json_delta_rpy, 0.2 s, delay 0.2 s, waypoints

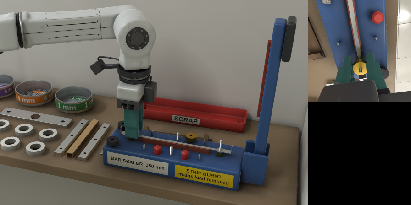R 772 -298 80, 0 0 -100, -99 14 0, 24. Camera -92 -416 618, 88 8 -48, 10 -99 3

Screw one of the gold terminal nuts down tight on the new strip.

{"arm": {"position": {"x": -3.4, "y": 1.6, "z": 0.1}, "rotation": {"roll": 0.0, "pitch": 0.0, "yaw": -29.4}, "grip": 0.20}}
